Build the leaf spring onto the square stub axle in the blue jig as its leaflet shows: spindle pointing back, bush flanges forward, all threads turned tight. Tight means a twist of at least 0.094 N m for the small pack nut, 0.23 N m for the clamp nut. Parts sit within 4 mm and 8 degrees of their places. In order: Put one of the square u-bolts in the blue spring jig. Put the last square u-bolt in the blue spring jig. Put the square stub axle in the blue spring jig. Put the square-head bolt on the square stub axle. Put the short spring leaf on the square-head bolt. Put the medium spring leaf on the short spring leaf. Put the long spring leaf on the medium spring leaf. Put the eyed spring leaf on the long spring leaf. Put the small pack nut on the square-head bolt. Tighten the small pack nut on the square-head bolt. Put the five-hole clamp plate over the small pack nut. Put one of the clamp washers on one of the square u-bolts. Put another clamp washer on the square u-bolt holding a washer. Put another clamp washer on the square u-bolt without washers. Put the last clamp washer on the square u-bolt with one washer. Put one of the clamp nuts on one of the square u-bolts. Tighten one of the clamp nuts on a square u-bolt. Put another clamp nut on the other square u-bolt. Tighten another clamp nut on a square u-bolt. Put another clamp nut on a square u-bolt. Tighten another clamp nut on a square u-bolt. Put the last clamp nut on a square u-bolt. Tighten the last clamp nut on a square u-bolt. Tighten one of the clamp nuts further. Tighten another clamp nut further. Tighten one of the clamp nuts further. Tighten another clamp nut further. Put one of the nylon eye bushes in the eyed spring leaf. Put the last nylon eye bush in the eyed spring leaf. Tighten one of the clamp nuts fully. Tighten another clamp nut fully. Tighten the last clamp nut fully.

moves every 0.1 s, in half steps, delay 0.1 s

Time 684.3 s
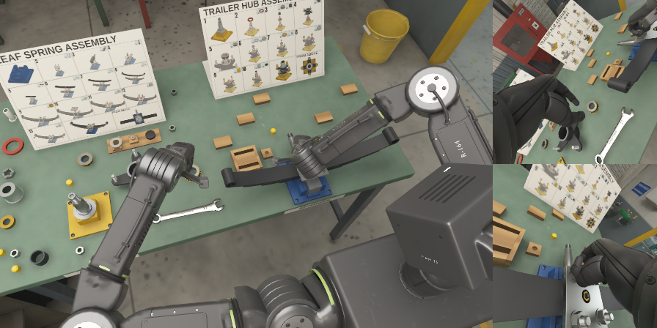C561 R543724380501600508514492599000t520552578i516543591m505538553r491536547l482535543e600637366 L471690350500600500487500401006t512474604i513448605m505464563r492466556l482467550e447654254

Rt494473512i498514501m500500505r500499505l501498506e495496496
R527506479500500500500t494471511i498514501m500500505
R524508489500498500500t495477508i498507499m500501504r500500502e493496496
Rt495479506i499502498m500500504
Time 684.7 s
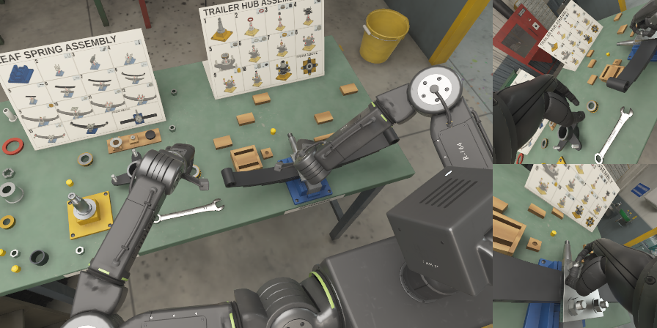C561 R546724376501600508513492599008t516528588i514561593m505537559r492535553l482533549e600634365 L472689348500600501487501401006t512474604i513448605m505464563r492466556l482467550e447654254

R499504502t498493501i499499498r500500502l500500501
Ri500497500
Rt498498500r500500501
hold
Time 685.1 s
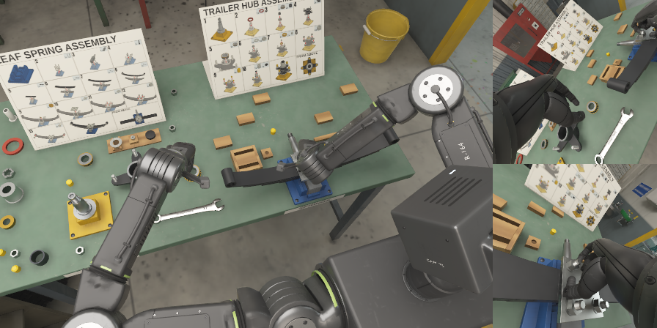C561 R546724377501600508512492599015t513520590i514560591m505537562r492534555l482533550e599634364 L471690349500600500487500401006t512474604i513448605m505464563r492466556l482467550e447654255

Ri500498500
hold
Rt499498501
Ri500498500
Rt500499501
hold
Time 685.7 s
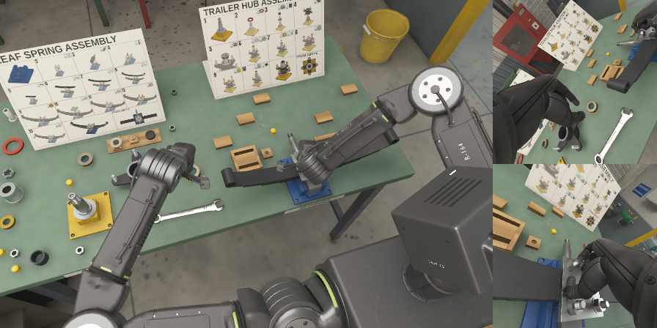C561 R546724377501600508512492599015t514520590i514559592m505537562r492534555l482533550e599634364 L471689349500600501487501401006t512474604i513448605m505464563r492466556l482467550e447654255

Ri501497499
Rt500499501
Rt500499500
Ri500496499
Rt500499500
Rt499500500
Rt500501500
Rt500501500
R503500497500498500500t500499500i501496498
R501500498500486500500t500499500
R501498498500472500500i501495498
R501498498500462500500
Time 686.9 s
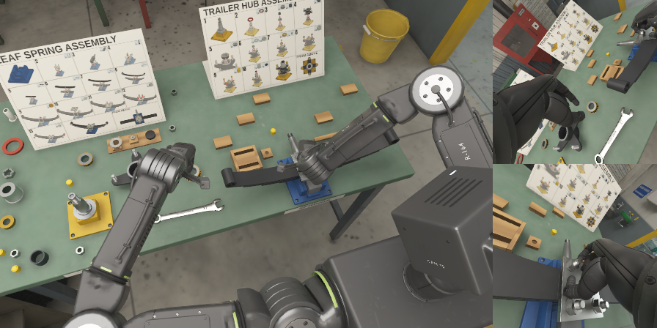C561 R546724377501600508509492599015t514520590i514559592m505537562r492534555l482533550e600634364 L471689349500600501487501401006t512474604i513448605m505464563r492466556l482467550e447654255

R501498498500458500500
R501498498499456502500e547510517
R501498498499456502500e558524522
R501498498499456502500t498498500e560530523
